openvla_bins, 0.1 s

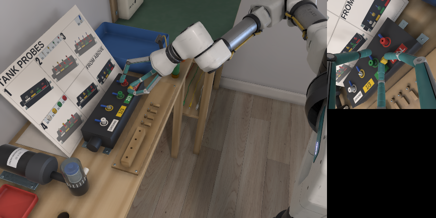R -113 -77 964, -69 39 61, 71 57 43, 26, tips 0 -31 200, 11 7 200, -12 6 200. Base. Camera 741, 1 -68 -73

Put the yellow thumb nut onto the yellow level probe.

129 128 128 131 117 139 15 128 128 128 128 128 128 128 128 128 128 128 128
